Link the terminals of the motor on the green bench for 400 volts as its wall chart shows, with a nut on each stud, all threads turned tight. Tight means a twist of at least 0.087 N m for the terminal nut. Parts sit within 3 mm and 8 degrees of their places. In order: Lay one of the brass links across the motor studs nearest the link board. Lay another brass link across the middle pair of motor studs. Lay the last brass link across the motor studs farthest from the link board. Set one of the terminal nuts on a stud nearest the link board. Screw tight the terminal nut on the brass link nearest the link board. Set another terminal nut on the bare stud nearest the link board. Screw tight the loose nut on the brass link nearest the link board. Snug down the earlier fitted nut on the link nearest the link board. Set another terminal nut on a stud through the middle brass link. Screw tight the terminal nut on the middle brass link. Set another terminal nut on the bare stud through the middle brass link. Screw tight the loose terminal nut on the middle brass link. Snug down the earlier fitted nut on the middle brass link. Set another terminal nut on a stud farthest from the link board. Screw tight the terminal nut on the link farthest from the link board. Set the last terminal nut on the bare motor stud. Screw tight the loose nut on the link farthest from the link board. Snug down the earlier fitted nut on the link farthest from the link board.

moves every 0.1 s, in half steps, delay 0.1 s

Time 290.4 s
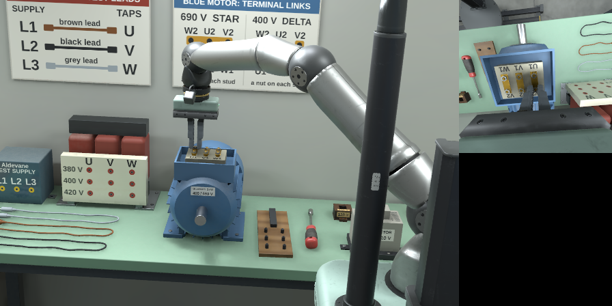C519 R487642658500600500404500528009e549575593

R500500500500616500500
R500500500500616500500e480510482
R500500500500616500500
R500500500500614500500
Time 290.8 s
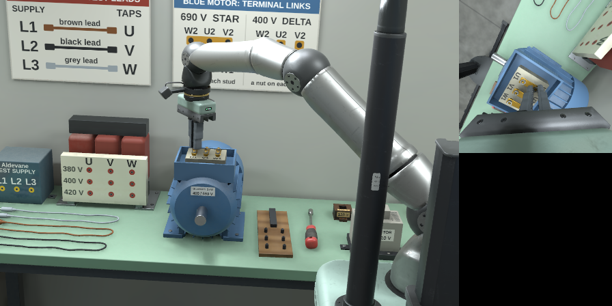C519 R487642658500600500472500596009e545576589

R500500500500600500500
R500500500500578500510
R500500500500544500508
R500500500501514498500
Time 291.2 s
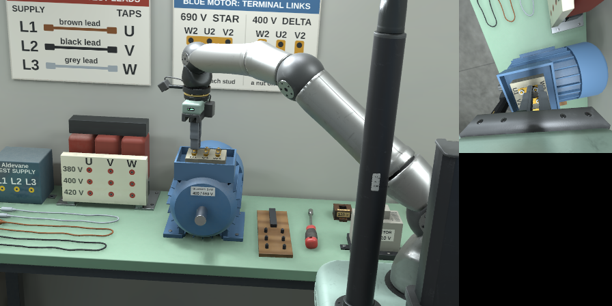C519 R487642658500600500530500595017e543578588

hold
R500502500500500500500
hold
hold
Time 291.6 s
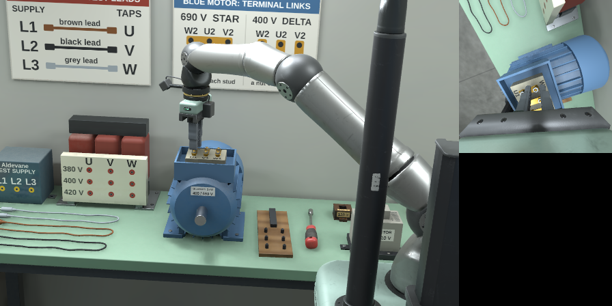C519 R487642658500600500531500595017e543578588

hold
R500498500500450500500
R500496500500400500500
R502496501500384500500
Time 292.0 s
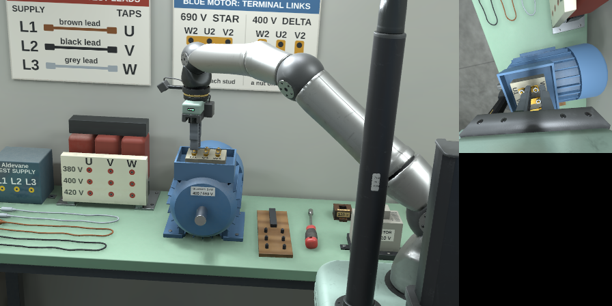C519 R487642658500600500494500600017e545577589

R500500500500384500500
R500502500500384500500
R499500502500384500500
R500498500500384500500e509496511
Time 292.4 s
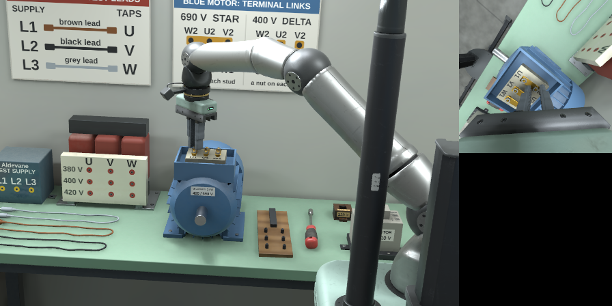C519 R487642658500600500418500557017e549575592

R500500500500384500500
R500500500500384500500
R500500500500384500500
R500500500500382500500
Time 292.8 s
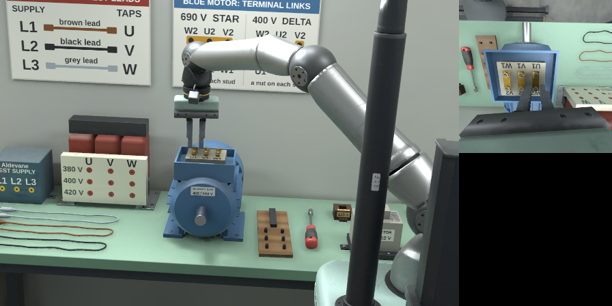C519 R487642658500600500408500461017e551574595

R500500500500382500500
R500500500500384500500
R500500500500384500500
R500500500501384498500
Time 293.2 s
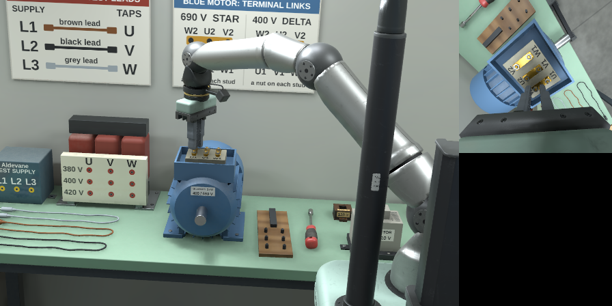C519 R487642658499600500463500407017e555573599

R500500500501384498500
R498500499500384500500
R500500500500384500500e509500511
R500500500500384500500
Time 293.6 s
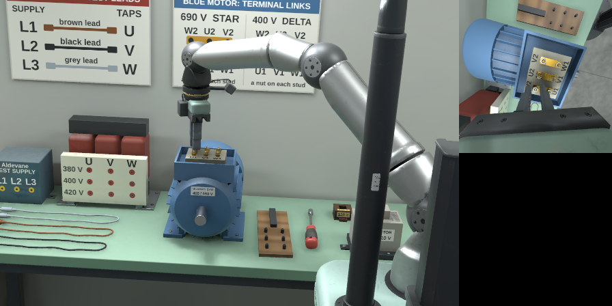C519 R487642658500600500549500413017e558574602

R501502498500384500500
R502502501500384500500
R500502500500386500500
R498502499500400500500
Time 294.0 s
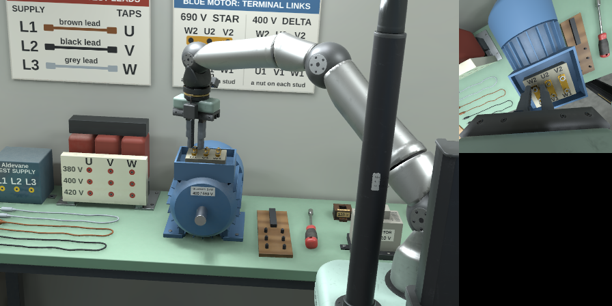C519 R487642658500600500599500484017e560574606

R500500500500422500483
R500500500500456500500
hold
hold
